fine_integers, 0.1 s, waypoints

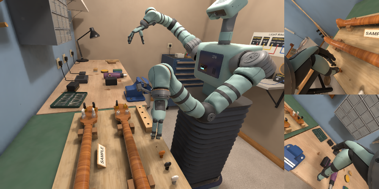R 465 -314 358, 0 0 -100, 100 0 0, 81, tips 13 -10 103, 18 89 104, 3 90 105. L 539 327 114, 0 -1 -100, -26 -96 1, 22, tips 13 -22 104, 20 -57 105, 6 -57 105. Base. Camera 697 663 423, -26 -87 -42, -96 27 6
46463,-31421,35768,-22184,-22201,-3,8060,1261,-1032,10331,1784,8896,10429,339,8961,10529,53944,32685,11357,31074,-4148,-28,2174,1286,-2225,10429,2000,-5655,10541,558,-5663,10512,0,0,0

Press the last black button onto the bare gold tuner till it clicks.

46461,-31428,35766,-22194,-22210,-1,8060,1258,-1032,10331,1784,8896,10429,337,8961,10529,51890,37915,10183,31391,-360,-67,2173,1297,-2220,10426,1999,-5598,10528,556,-5669,10509,-14,-83,-9
